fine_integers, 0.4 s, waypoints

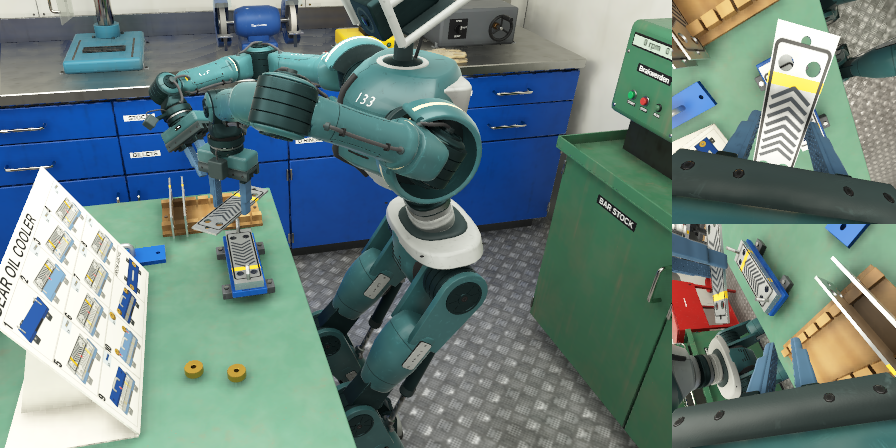R 421 -175 130, -33 62 -71, 71 -33 -62, 18. L 382 23 141, 0 0 -100, -78 63 0, 55. Base. Camera 457 1102 750, -22 -82 -52, -97 25 2
42096,-17518,12961,-20847,-11140,-78,1838,38244,2302,14103,-13516,28359,38,5530,0,0,0

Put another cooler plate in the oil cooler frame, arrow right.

44887,-20214,12142,-22006,-16579,-34,1838,37556,4119,13193,-18763,25212,-39,4939,-8,3,0
